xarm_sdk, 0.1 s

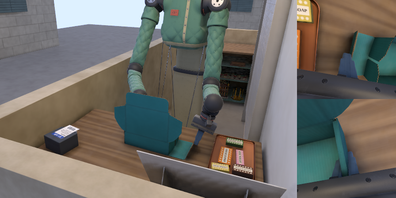R 860 64 22, 49 5 -87, 11 -99 0, 9. L 813 416 69, 24 -21 -95, 10 -97 23, 0. Base. Camera 1795 710 709, -80 -46 -39, -51 86 2
right.set_servo_cartesian([859.6, 64.3, 22.3, 179.8, -29.6, 6.2])
right.set_gripper_position(70)
left.set_servo_cartesian([813.3, 415.7, 68.8, 166.1, -12.0, 8.7])
left.set_gripper_position(0)
base.move(0.0, 0.0, 0.0)

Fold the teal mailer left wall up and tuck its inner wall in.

right.set_servo_cartesian([861.7, 64.3, 14.1, 179.9, -31.9, 6.2])
right.set_gripper_position(52)
left.set_servo_cartesian([815.2, 401.5, 49.6, 162.3, -11.6, 9.5])
left.set_gripper_position(3)
base.move(0.0, 0.1, 0.0)
